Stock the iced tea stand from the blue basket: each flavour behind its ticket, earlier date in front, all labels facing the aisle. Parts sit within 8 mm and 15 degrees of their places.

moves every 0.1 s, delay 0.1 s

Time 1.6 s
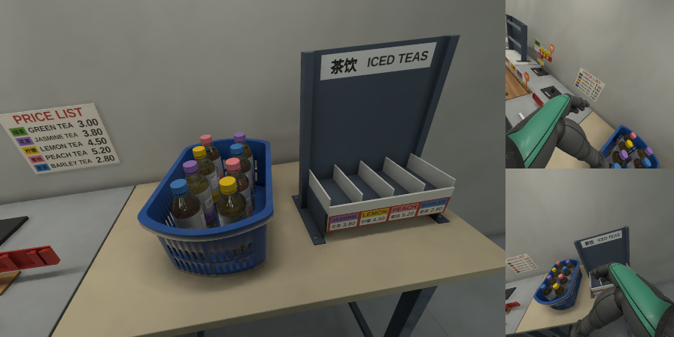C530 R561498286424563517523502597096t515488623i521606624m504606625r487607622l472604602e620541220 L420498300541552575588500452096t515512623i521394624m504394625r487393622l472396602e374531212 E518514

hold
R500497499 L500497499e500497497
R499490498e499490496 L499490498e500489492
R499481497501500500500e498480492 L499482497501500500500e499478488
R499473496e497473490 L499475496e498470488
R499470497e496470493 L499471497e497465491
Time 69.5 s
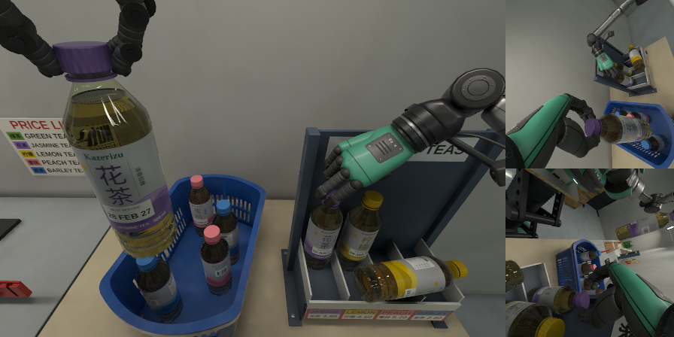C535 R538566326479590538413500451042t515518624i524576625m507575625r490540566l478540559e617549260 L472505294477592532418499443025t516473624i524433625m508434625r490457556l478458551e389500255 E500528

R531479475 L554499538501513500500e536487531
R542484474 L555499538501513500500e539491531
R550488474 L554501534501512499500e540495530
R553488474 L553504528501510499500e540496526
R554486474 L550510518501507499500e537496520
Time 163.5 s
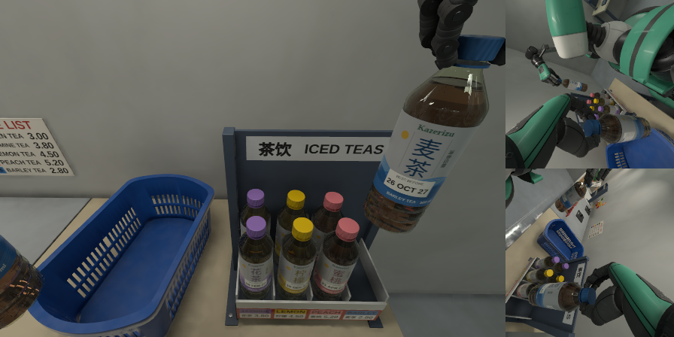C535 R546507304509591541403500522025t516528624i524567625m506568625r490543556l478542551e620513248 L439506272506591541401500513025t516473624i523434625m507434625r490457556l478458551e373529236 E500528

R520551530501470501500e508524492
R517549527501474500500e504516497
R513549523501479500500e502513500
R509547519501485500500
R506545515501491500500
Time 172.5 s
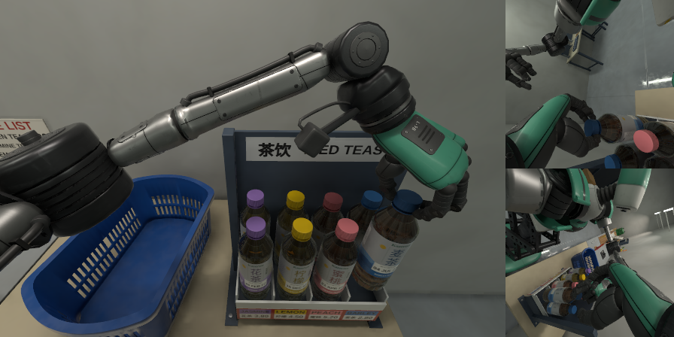C535 R580521288488591540404500471045t515517624i524577625m506577625r490540566l478539559e628533223 L556555307530591528432500573025t516474624i524434625m507434626r490457556l478458551e450535296 E500528

L499499500
L499500501500499500500t501472490
L499503502
L499506502500499500500
L499510502500499500500
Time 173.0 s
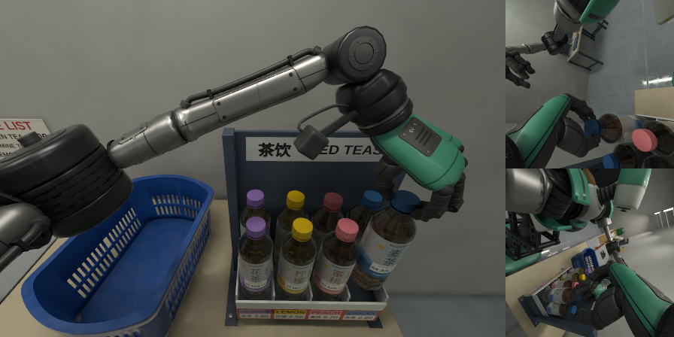C535 R580521288488591540404500471045t515517624i524577625m506577625r490540566l478539559e628533223 L556556308530591528431500573025t516474624i524434625m507434626r490457556l478458551e450536296 E500528

L499512501
L499515500500499500500
L499518499
L499519499
L499518499
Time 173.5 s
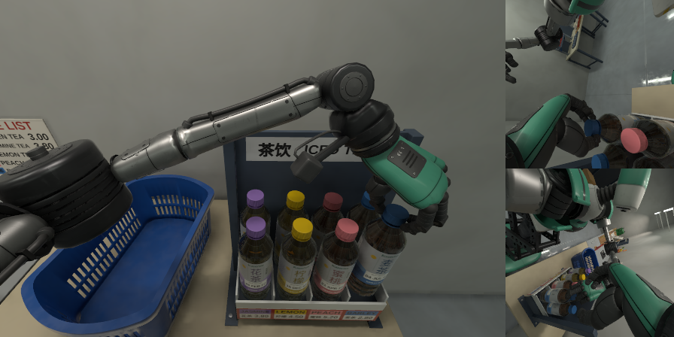C535 R580521288488591540404500471045t515517624i524577625m506577625r490540566l478539559e628533223 L556565308529591529430500572025t516474624i524434625m507434626r490457556l478458551e448540296 E500528

L499515499e496505500
L500511499
L499507499
L500505499t500479493i499510497m499511495
L500503499t500493498i500503499m500504498
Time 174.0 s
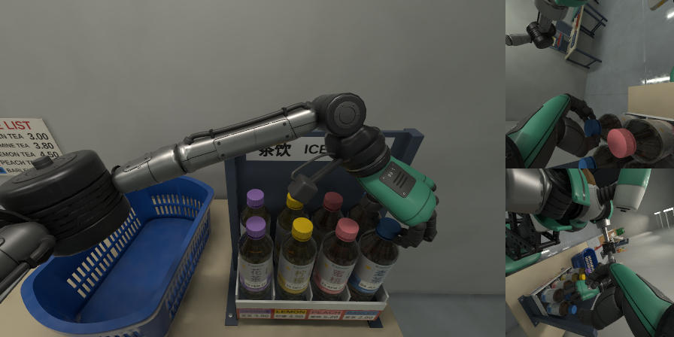C535 R580520288488591540404500471045t515517624i524577625m506577625r490540566l478539559e628533223 L556572308529591529430500572025t516474624i524434625m507434626r490457556l478458551e447543295 E500528

Lt500501500i500499500m500499500
Lt501501500i500498500
Lt501501500i500498500m500498500
Lt501501500i500497500m500498500
Lt500505500i500495500m500494500r500501501l500501501
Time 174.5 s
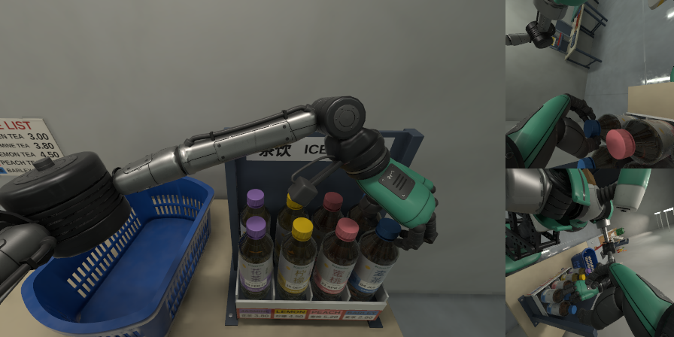C535 R580520288488591540404500471045t515517624i524577625m506577625r490540566l478539559e628533223 L556572308529591529430500572030t516476624i524432625m506431626r490457556l478458551e447544296 E500528

Lt500506500i500495500m500494500r500501502
Lt499505500m500496500r500502506l501502505
Lt499501500r500501504l501501504
Ll501502504
Lt500498500i499500500r500502503l500500504
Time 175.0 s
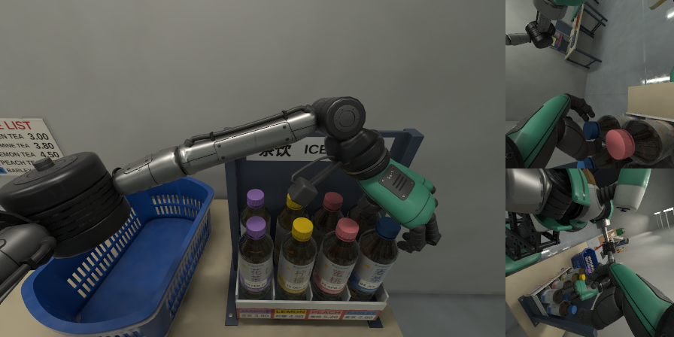C535 R580520288488591541404500471045t515517624i524577625m506577625r490540566l478539559e628533223 L556572308529591529430500572040t515481624i524426625m506426626r490459561l479461555e447544296 E500528

Lt500499500r500502503l500500504
Lr500501503
Lr500500502
hold
L500494500r500499501
L499488499t500502500i500498500m500498500r500499501
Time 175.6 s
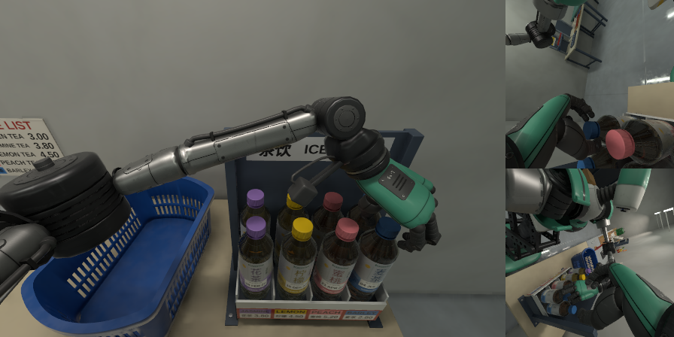C535 R580520288488591541404500471045t515517624i524577625m506577625r490540566l478539559e628533223 L556572308529591529430500572039t515480624i523426625m506426626r490461565l478461559e447544296 E500528

L500478494r500499501
L500470487t500502500i500497500m500498500
L500467474t500505500i500495500m500495500
L500469460t500502500i500498500m500498500e497480501
L500473447t500507500i500493500m500493500
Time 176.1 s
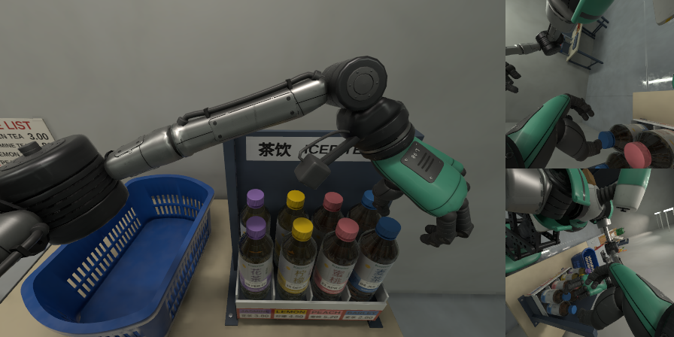C535 R580520288488591540404500471045t515517624i524577625m506577625r490540566l478539559e628533223 L556559300529591529430500572047t515484624i523422625m507422626r490460566l478461559e447539296 E500528

L500477441t500502500i500498500m500499500
L500483447500500500500t500507500i500493500m500494500
L500488461t500508500i500492500m500492500
L500494479t500508500
hold
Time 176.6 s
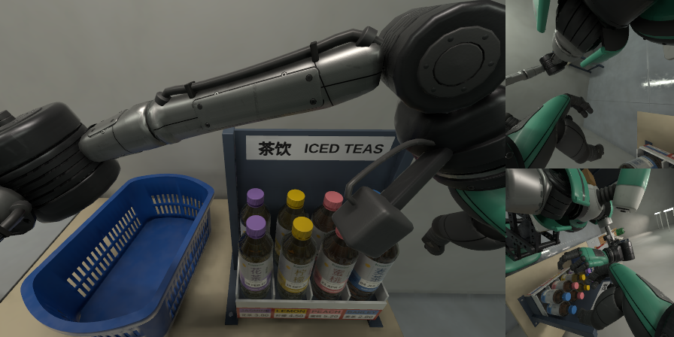C535 R580520288488591541404500471045t515517624i524577625m506577625r490540566l478539559e628533223 L556550276529591529430499571064t515492624i523413626m507413626r490460566l478461559e448530296 E500528

L500500500
hold
hold
hold
hold
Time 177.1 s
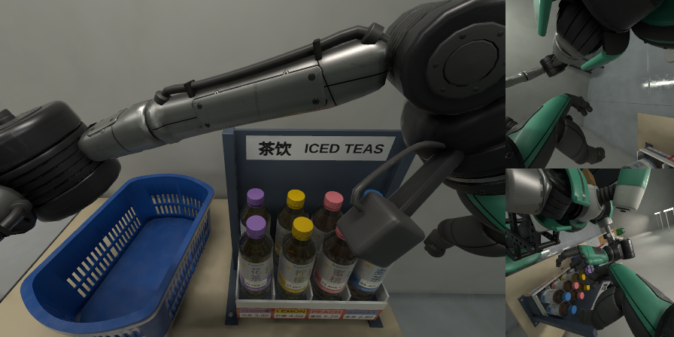C535 R580520288488591541404500471045t515517624i524577625m506577625r490540566l478539559e628533223 L556550275529591529430500572070t515496624i523411626m507411626r490460566l478461559e448530296 E500528

hold
hold
hold
hold
hold
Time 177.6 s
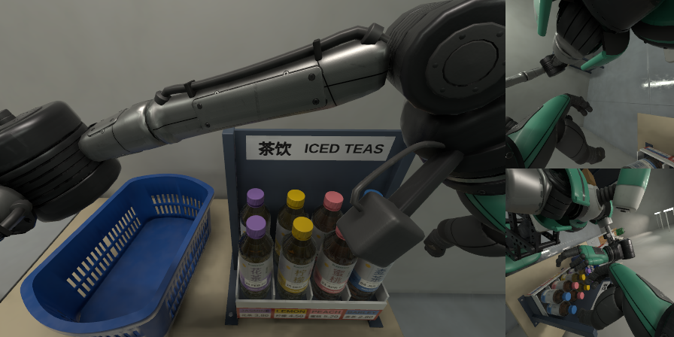C535 R580520288488591541404500471045t515517624i524577625m506577625r490540566l478539559e628533223 L556550275529591529430500572070t515496624i523411626m507411626r490460566l478461559e448530296 E500528

done
